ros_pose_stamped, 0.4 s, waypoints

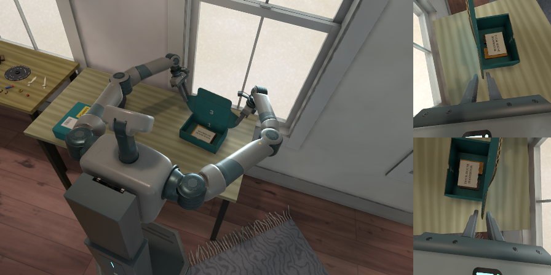R 778 -241 959, 1 24 -97, 100 -8 -1, 24. L 805 112 957, -4 -42 -91, -100 7 1, 24. Base. Camera -386 -384 2178, 61 17 -77, 39 -92 11
right_pose: {position: {x: 0.7784, y: -0.2410, z: 0.9590}, orientation: {x: -0.729, y: -0.674, z: -0.086, w: 0.088}}
right_gripper: {position: 0.0238}
left_pose: {position: {x: 0.8051, y: 0.1120, z: 0.9572}, orientation: {x: 0.666, y: -0.714, z: 0.142, w: 0.163}}
left_gripper: {position: 0.0237}
base: {forward: 0.0000, left: 0.0000, turn_left: 0.000}

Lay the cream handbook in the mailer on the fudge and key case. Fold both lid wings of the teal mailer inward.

right_pose: {position: {x: 0.7776, y: -0.2359, z: 0.9516}, orientation: {x: -0.728, y: -0.674, z: -0.088, w: 0.086}}
right_gripper: {position: 0.0000}
left_pose: {position: {x: 0.8031, y: 0.1071, z: 0.9503}, orientation: {x: 0.665, y: -0.715, z: 0.145, w: 0.161}}
left_gripper: {position: 0.0000}
